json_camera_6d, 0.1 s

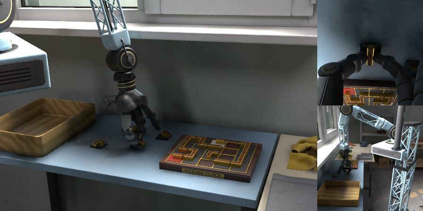R -74 114 1460, 17 96 23, 41 -28 87, 9, tips 0 -17 175, 30 110 169, 0 15 177, -30 110 168. Camera 624, -3 -94 -33
{"arm": {"position": [-0.074, 0.114, 1.460], "rotation": [-0.897, 0.059, 0.438, 0.407, -0.280, 0.870], "gripper": 0.009, "thumb": [0.000, -0.017, 0.175], "index": [0.030, 0.110, 0.169], "middle": [0.000, 0.015, 0.177], "ring": [-0.030, 0.110, 0.168]}}

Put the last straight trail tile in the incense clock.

{"arm": {"position": [-0.054, 0.094, 1.449], "rotation": [-0.899, 0.057, 0.434, 0.398, -0.304, 0.866], "gripper": 0.000, "thumb": [0.000, -0.012, 0.174], "index": [0.030, 0.108, 0.170], "middle": [0.000, 0.008, 0.175], "ring": [-0.030, 0.102, 0.173]}}
